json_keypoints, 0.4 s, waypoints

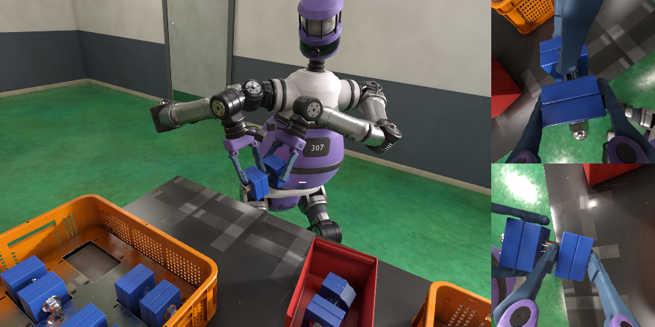R 433 -343 199, 22 34 -91, 36 -90 -25, 47. L 408 -271 188, 19 -47 -86, -92 -38 0, 76. Camera 1124 -555 622, -85 23 -48, 23 97 6
{"right": {"points": [406.3, -384.0, 308.1, 420.6, -312.7, 207.0, 444.5, -372.8, 190.1]}, "left": {"points": [385.2, -214.4, 290.9, 364.2, -289.5, 187.9, 452.5, -253.1, 187.7]}}

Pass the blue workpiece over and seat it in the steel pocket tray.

{"right": {"points": [405.2, -385.1, 308.1, 421.8, -317.3, 206.4, 442.6, -368.3, 191.8]}, "left": {"points": [384.2, -212.7, 290.5, 353.6, -293.3, 188.4, 462.2, -248.6, 188.1]}}
